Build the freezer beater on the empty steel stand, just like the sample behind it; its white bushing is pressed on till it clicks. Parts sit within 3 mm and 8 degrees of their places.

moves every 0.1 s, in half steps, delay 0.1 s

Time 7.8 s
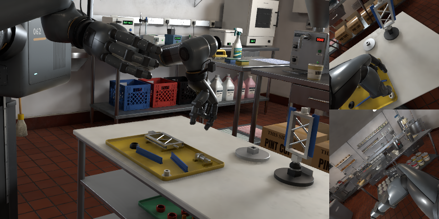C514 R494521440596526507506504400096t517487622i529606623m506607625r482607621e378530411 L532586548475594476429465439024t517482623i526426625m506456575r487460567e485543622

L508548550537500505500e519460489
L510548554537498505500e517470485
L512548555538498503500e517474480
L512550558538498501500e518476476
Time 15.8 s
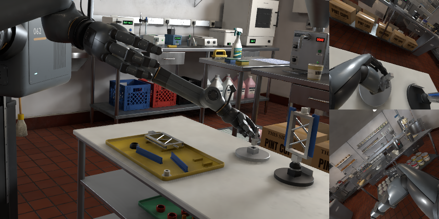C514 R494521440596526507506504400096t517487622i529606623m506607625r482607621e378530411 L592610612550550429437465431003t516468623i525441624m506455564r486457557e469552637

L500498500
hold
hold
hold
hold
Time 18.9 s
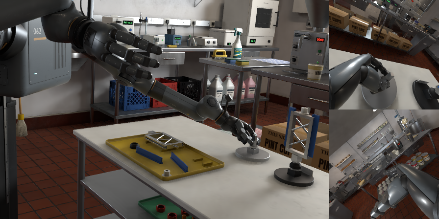C514 R494521440596526507506504400096t517487622i529606623m506607625r482607621e378530411 L592618613548551429429475434003t517468623i525441624m506455564r486457557e467563630

L500506500
hold
hold
Lt504481493i499518492
L499504502t501493498i499506498
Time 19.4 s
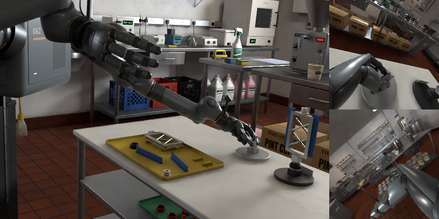C514 R494520440596526507506504400096t517487622i529606623m506607625r482607621e378530411 L592619613548551429429475434003t517468623i525441624m506455564r486457557e467564629

Lt500501500i500499500
L497500505t500501500
L488490518t500501500i500498500
L478478531t500502500i500498500
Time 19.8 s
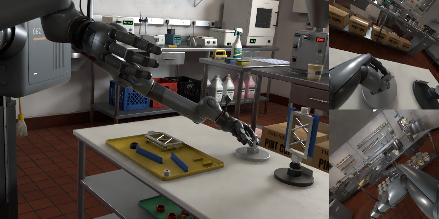C514 R494521439596526507506504400096t517487622i529606623m506607625r482607621e378530411 L591619613548551429429474434007t517470624i525439625m506455564r486457557e465564631

L468468539t500505500i500495500m500500502r500501501
L456466536t500510500i501489500m500501505r500501505
L434470517503502502500t500514500i501485500m500500506r500503507
L412478496506504502500t500513500i501486500m500500506r500502507
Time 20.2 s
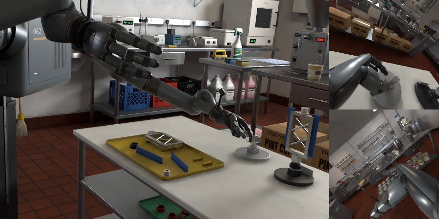C514 R494520440596526507506504400096t517487622i529606623m506607625r482607621e378530411 L585613620548551429429475434014t517475624i525434625m506455566r487458558e459559640

L400484481506506502500m500500506r500501505
L396488473506508502500
L397488467506508502500t500501500r500500502
L397490467508508503500m500500501
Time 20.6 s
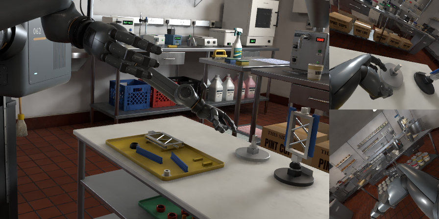C514 R494520440596526507506504400096t517487622i529606623m506607625r482607621e378530411 L562610618545556430427478435033t517488624i527420625m506456574r487460566e447534657

L396490473508508503500
L394492477507506504500
L393492478508506503500
L395492482509508501500
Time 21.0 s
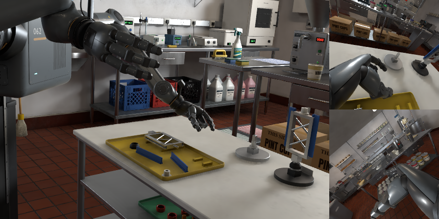C514 R494521439596526507506504400096t517487622i529606623m506607625r482607621e378530411 L539608613541561432425480437033t517488624i527420625m506456574r487460567e444512658

L395496485509510504500
L394496486509510504500
L394498491511510502500
L395498494511510502500
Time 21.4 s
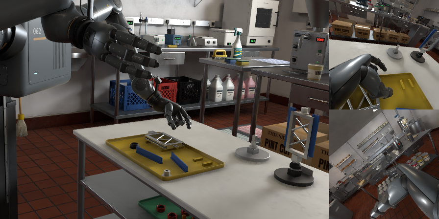C514 R494521440596526507506504400096t517487622i529606623m506607625r482607621e378530411 L516607611536567435422483440033t517488624i527420625m506456574r487460567e443497654

L396504499512510503500
L396510506514510504500
L399520516515512503500
L408532524515512503500
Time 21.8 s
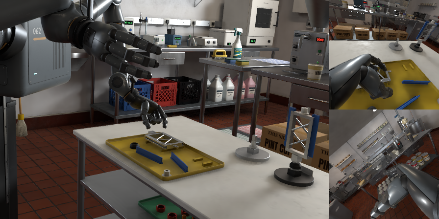C514 R494521440596526507506504400096t517487622i529606623m506607625r482607621e378530411 L495608611531573439419487443033t517488624i527420625m506456574r487460567e443491651

L424540532514512504500
L441542536514512504500
L460536529512508503500
L476524518508504503500
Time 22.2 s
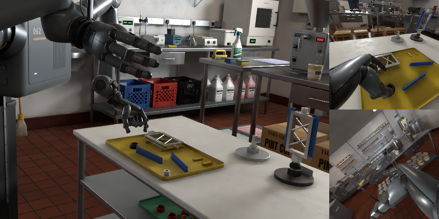C514 R494520440596526507506504400096t517487622i529606623m506607625r482607621e378530411 L477617619524581446414491450033t517488624i527420625m506456574r487460567e442496654

L489510510503502502500
L496502502
hold
hold
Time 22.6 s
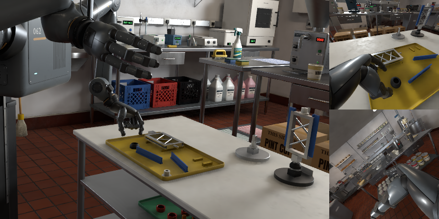C514 R494521440596526507506504400096t517487622i529606623m506607625r482607621e378530411 L475619620522582447413492451033t517488624i527420625m506456574r487460567e442496654

hold
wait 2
L510510478
L519522460498500499500
L518530461
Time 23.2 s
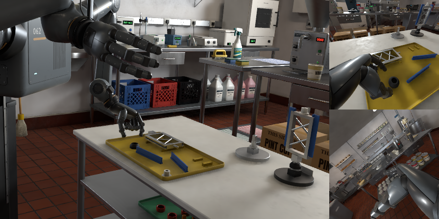C514 R494521439596526507506504400096t517487622i529606623m506607625r482607621e378530411 L477622616522582447413492451033t517488624i527420625m506456574r487460567e441500656

L512534474
L506532487
L500526496
L500514500
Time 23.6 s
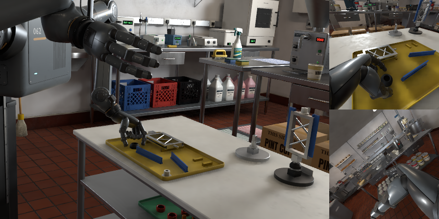C514 R494520440596526507506504400096t517487622i529606623m506607625r482607621e378530411 L479628613523581447413492451033t517488624i527420625m506456574r487460567e439509659

hold
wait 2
Lt500497500i500503500
Lt499495500i499505500
hold
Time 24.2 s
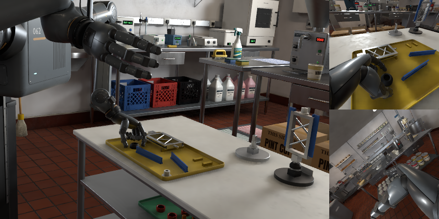C514 R494521440596526507506504400096t517487622i529606623m506607625r482607621e378530411 L479628613523581447413492451032t518487624i526421625m506456574r487460567e439510659

hold
Lt499496500i499504500
Lt499496500i499504500
hold
Lt499495500i499505500
hold
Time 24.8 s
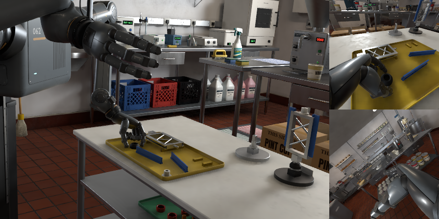C514 R494521439596526507506504400096t517487622i529606623m506607625r482607621e378530411 L479628612523581447413492451028t518485624i526426625m506456574r487460567e439510659

Lt499495500i499505500
Lt499495499i499505500
L499506502t499494499
Li500505500
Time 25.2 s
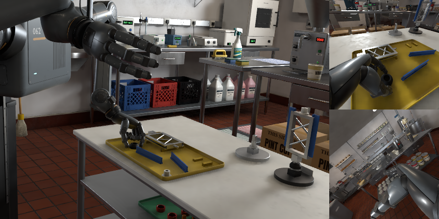C514 R494521439596526507506504400096t517487622i529606623m506607625r482607621e378530411 L479628612523581447413492451023t518482624i526429625m506456574r487460567e439509659

Lt499495500i500506500
hold
Lt499498500i500504499
Lt499494499i499508498m500500499r500500499
Lt500489498i499512496m500500497r500500497
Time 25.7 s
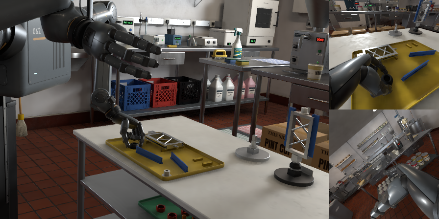C514 R494521439596526507506504400096t517487622i529606623m506607625r482607621e378530411 L479628613523581447413492451020t518480624i525431625m506456574r487460567e439510659

Lt499488498i499512497
Lt499487498i499513497m500500497r500500497
Lm500500497r500500497
Lm500500497r500500497
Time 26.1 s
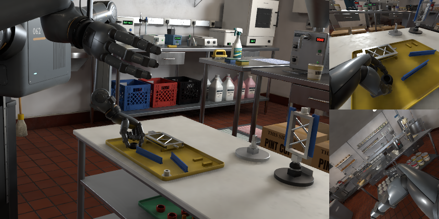C514 R494521439596526507506504400096t517487622i529606623m506607625r482607621e378530411 L479628612523581446413492451019t518480624i525433625m506456571r487460563e439509659

hold
Lm500500497r500500497
L498502499
L498498499
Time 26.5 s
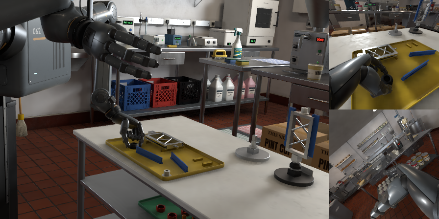C514 R494521439596526507506504400096t517487622i529606623m506607625r482607621e378530411 L479628612523581447413492451019t518480624i525433625m506456567r487460559e439509659

L500494500m500500497r500499498
L500486500
L501474498t503491499i500508498
L510464492497502501500t504494499i500505498r500498499
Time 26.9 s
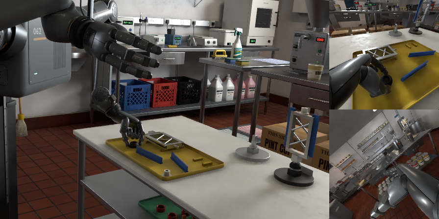C514 R494520440596526507506504400096t517487622i529606623m506607625r482607621e378530411 L479625612523582447413492451018t515479624i525433625m506456564r487459557e440506658

L535462475488508504500m500500501r500499501
L562468456478514508500m500500502
L581474452478516512500t501493499i499507499
L591478454482514512500t501492499i499508499
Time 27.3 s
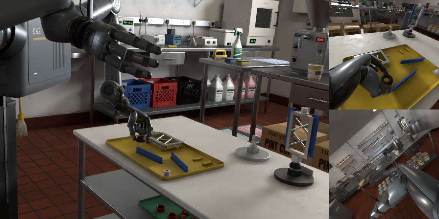C514 R494521439596526507506504400096t517487622i529606623m506607625r482607621e378530411 L490618604513575435410481460019t517480624i525432625m506456566r487458558e442500656

L598478463490510512500t501491499i499509498m500500499r500500499
L601478473494504513500t502490498i499510497
L605478485501498513500t502488498i499511497m500499498
L606478495507492512500t502487498i499512497r500499499
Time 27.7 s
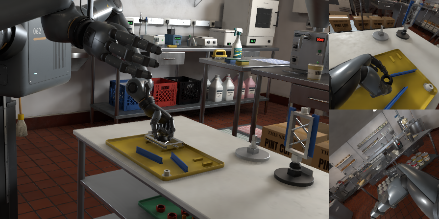C514 R494520440596526507506504400096t517487622i529606623m506607625r482607621e378530411 L511613597504573432411471464019t517480624i525433625m506455565r487458557e444505656

L604478501509488508500
L603480507513484506500e527540499
L606480514514478504500t503487497
L603482514512474503500
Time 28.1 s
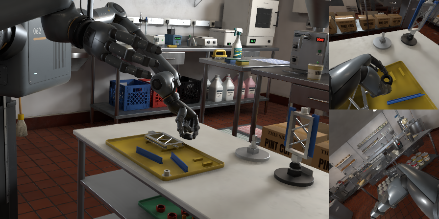C514 R494520440596526507506504400096t517487622i529606623m506607625r482607621e378530411 L534609598508578438418470452019t516479624i525433625m506455564r486457557e450515656

L599484516513472501500
L601484517514470500500
L595484519513466499500
L588484519511464498500
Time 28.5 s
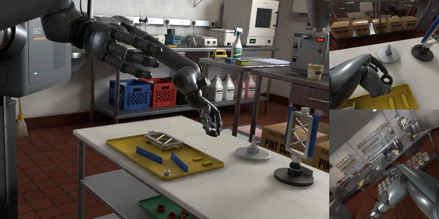C514 R494521440596526507506504400096t517487622i529606623m506607625r482607621e378530411 L556606602520583448431474432018t517479623i525433625m506455564r486457557e458526652

L581486519510464495500
L575488517510464495500
L567490517509464494500
L561490516509464494500
